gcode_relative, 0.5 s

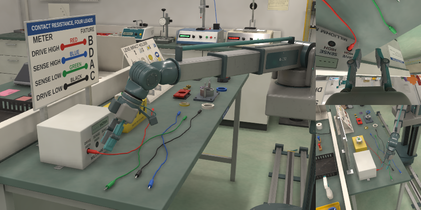R 561 769 100, 40 31 -86, -62 78 0, 36. Base. Camera 81 1657 530, 33 -90 -30, -94 -34 0

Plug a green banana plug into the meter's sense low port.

G91 G1 X-24.5 Y20.1 Z-13.3 A0.1 B0.1 C28.2 S36.0
